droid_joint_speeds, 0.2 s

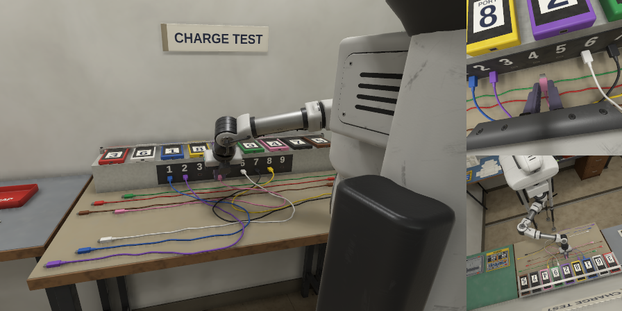R joints 53 99 -99 114 -120 68 79, 819 3 54, 57 -10 -82, -16 -99 0, 15. Torso joints 594. Base. Camera 54 271 410, 87 -36 -33, -38 -92 0

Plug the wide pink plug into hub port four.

[-0.12, -0.04, -0.02, -0.21, 0.02, -0.04, -0.09, 1.00, 0.000, 0.000, 0.000, 0.00]
